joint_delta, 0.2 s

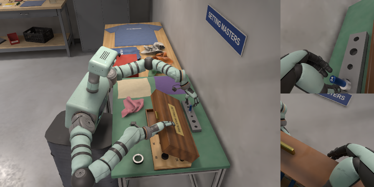R joints 61 90 -38 138 -160 37 -100, 517 -142 1013, 43 55 -72, 76 21 62, 81, tips 13 -7 103, 17 90 104, 3 90 105. L joints 94 62 -64 88 97 -74 50, 662 173 934, 0 0 -100, -93 37 0, 28, tips 13 -19 105, 18 -60 105, 3 -60 105. Torso joints 142. Base. Camera 539 -955 1847, -14 79 -60, 99 16 -2

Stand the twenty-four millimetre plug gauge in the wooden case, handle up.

R501500499499501499499500t499502500i500499500m500500500 L487497498503485513500501t500500500i500499500 B500500500
